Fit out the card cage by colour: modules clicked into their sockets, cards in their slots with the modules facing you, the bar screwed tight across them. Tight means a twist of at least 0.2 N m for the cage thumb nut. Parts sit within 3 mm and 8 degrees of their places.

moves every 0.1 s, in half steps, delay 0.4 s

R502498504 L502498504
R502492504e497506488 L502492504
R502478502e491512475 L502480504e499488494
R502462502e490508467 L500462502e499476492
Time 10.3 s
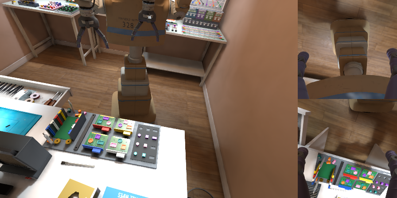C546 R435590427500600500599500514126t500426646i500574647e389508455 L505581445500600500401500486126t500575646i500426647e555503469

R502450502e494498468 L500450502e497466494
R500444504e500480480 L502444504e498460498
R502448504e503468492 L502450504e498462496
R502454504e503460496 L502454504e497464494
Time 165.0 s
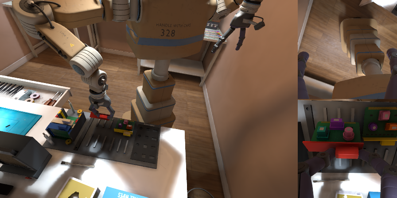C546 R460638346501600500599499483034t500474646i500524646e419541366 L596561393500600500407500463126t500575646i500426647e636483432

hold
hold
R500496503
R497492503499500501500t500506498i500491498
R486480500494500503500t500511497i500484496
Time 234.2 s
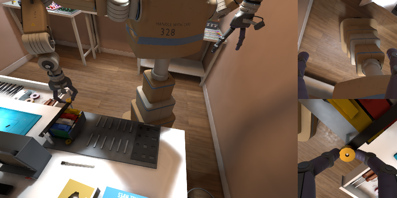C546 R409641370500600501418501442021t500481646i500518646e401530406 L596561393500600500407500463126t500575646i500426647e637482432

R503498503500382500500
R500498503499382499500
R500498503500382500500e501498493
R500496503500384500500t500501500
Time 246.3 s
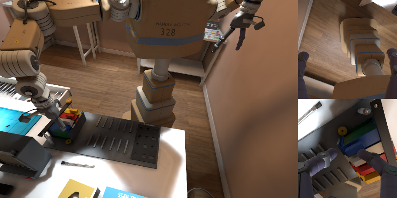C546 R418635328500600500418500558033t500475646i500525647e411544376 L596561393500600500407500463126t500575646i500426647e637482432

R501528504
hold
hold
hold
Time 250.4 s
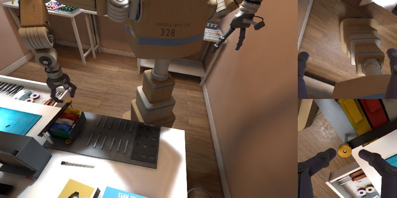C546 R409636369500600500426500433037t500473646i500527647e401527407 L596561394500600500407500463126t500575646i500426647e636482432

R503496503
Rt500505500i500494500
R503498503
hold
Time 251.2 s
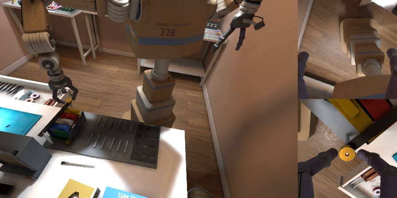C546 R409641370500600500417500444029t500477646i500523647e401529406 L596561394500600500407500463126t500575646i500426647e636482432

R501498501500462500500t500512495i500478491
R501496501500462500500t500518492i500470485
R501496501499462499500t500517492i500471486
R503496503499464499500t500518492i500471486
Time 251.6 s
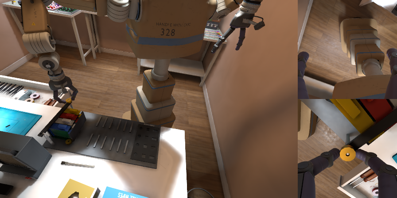C546 R409641371500600500420500440024t500480646i500520648e401529406 L596561394500600500407500463126t500575646i500426647e636482432

R501496504500476500500
hold
Rt500518492
hold
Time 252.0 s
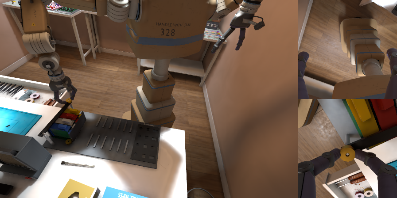C546 R409641370500600500439500421019t500482645i500518646e401528405 L596561393500600500407500463126t500575646i500426647e636482432

R503496503500496500500
R503496503500484500500t500519491i500470485
R503496503500468500500
R503496503500450500500
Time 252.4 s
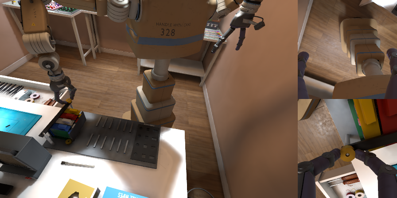C546 R409641371500600500447500415019t500482645i500518646e401528405 L596561393500600500407500463126t500575646i500426647e637482432

R500496503500442500500
R501496501500460500500
hold
hold
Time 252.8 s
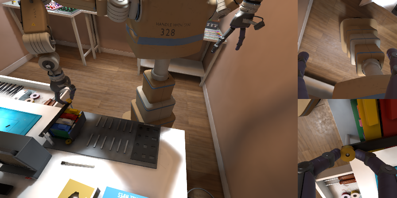C546 R409641371500600500453500412019t500483645i500518646e401528405 L596561394500600500407500463126t500575646i500426647e637482432

hold
R503496503499452499500t500518492i500471486e500502500
R501496504499406499500t500517493i500472488
R501496504500384500500i500473488
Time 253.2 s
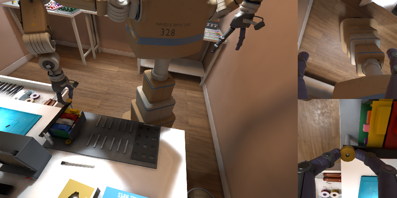C546 R409641371500600501483501402019t500483645i500518646e402527404 L596561394500600500407500463126t500575646i500426647e637482432

R503496503500380500500
R501496501500380500500t500516494i500474489
R501496501500382500500i500475489e500498497
R503496503499380501500
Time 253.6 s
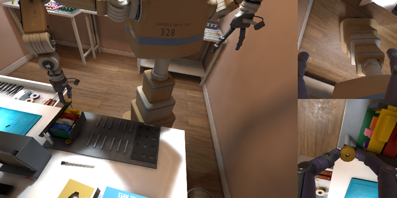C546 R409641371501600500514500401019t500483645i500518646e402527404 L596561394500600500407500463126t500575646i500426647e636482432

R501496504499380501500t500516493
R501496504500382500500
R503496503500380500500
R503498503500380500500
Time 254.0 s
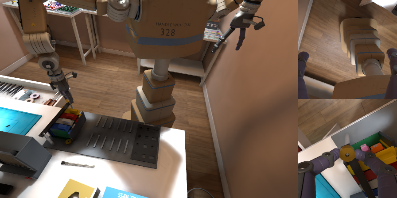C546 R409641370500600501577500436019t500482646i500517646e402526402 L596561393500600500407500463126t500575646i500426647e637482432

R503496503500380500500i500477490
R501496501500380500500e501498496
R501498501500380500500
R503498503500382500500
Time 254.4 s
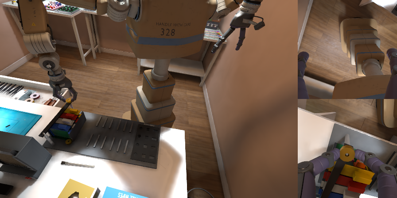C546 R409641371500600500596500526019t500482646i500517646e403524401 L596561393500600500407500463126t500575646i500426647e637482432

R503496503500380500500
R503496503500380500500
R503498503499380499500
R503498503499382499500e501496496
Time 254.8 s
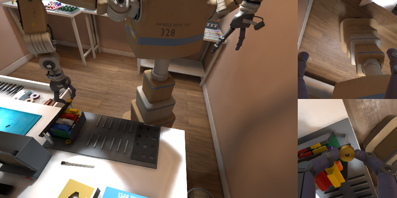C546 R409641371500600500545500589019t500482646i500517646e403523399 L596561394500600500407500463126t500575646i500426647e637482432

R503496503500380500500
R503498503500382500500
R503498503500382500500
R503498503499380499500
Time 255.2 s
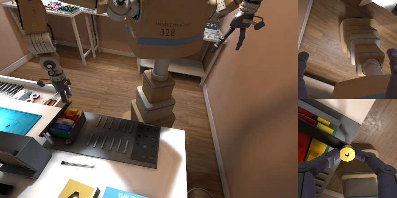C546 R409641370499600500472499596019t500482646i500517646e404522397 L596561393500600500407500463126t500575646i500426647e636482432

R501498504500388500500e500500497
R501498504500430500500
R501498504500470500500
hold
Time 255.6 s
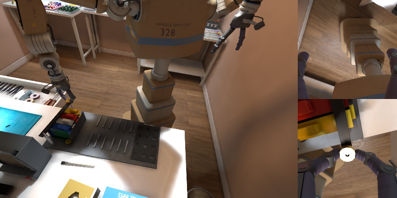C546 R409641370500600500406500533019t500482645i500518646e404521396 L596561393500600500407500463126t500575646i500426647e637482432

hold
R501498504500506500500t500512496i500482493
R503498503500518500500t500504499i500493498
R501498504500556500500t500499500i500501500
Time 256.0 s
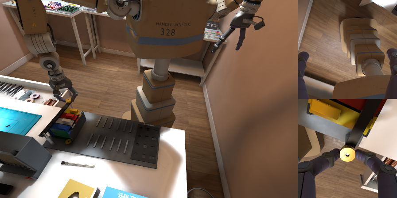C546 R409641370500600500402500480019t500482645i500518646e405520395 L596561393500600500407500463126t500575646i500426647e637482432

R501498504500594500500t500497500i500503500
R500498503500616500500t500495500i500504500
R501496501500618500500t500494500i500505500
R500496503500618500500t500495500
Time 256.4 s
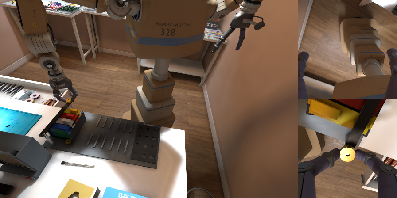C546 R409641370500600500402500482020t500482645i500518647e405520395 L596561394500600500407500463126t500575646i500426647e637482432

R501496501500618500500t500498500i500502500e496510510
R501498501500618500500
R500498503500620500500
R500496503500618500500
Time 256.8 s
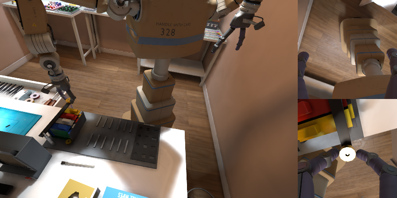C546 R409641371500600500417500555030t500477646i500523647e404521396 L596561394500600500407500463126t500575646i500426647e636482432

R501496501500618500500
R503496503501616501500
R501496501500618500500e496510510
R500498503500618500500
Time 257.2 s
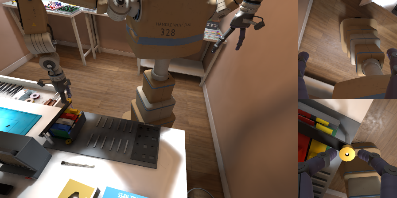C546 R409641371500600500487500599034t500475646i500525647e403522398 L596561394500600500407500463126t500575646i500426647e636482432

R500498503500618500500
R501498504501618501500
R501496501500616500500
R501496501500618500500
